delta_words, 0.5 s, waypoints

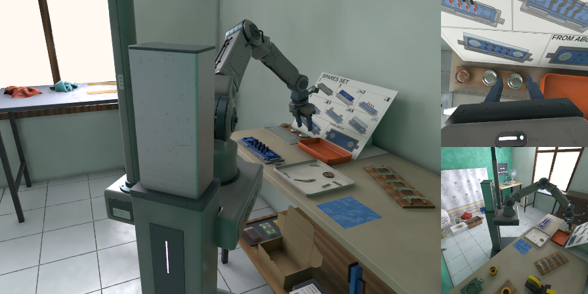R 392 473 1333, 31 93 21, 56 0 -83, 50. Base. Camera 533, 1 40 92, 100 -2 0

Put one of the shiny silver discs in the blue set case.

R right 4 down 5 away 3 tipleft 1 B500500500
